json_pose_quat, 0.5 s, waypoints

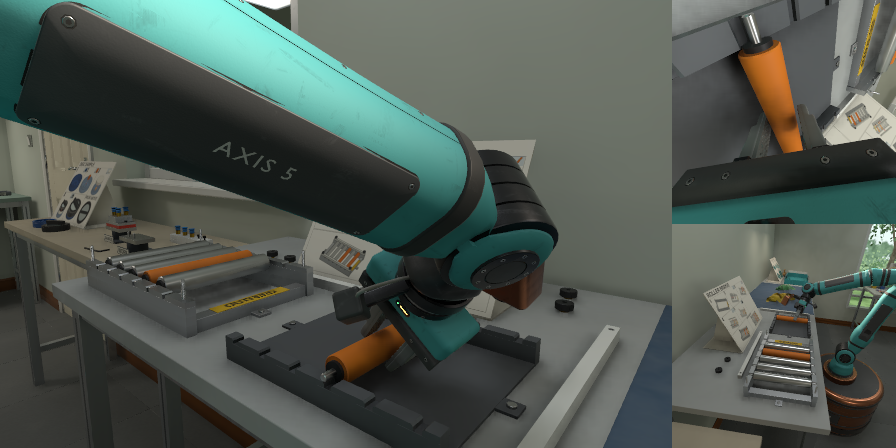R 462 -73 33, 49 48 -73, 25 72 64, 35. Camera 14 -207 248, 91 39 -16, 39 -92 -1
{"arm": {"position": [0.462, -0.073, 0.033], "rotation": [0.200, 0.205, 0.907, 0.310], "gripper": 0.035}}

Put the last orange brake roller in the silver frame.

{"arm": {"position": [0.462, -0.073, 0.032], "gripper": 0.000}}
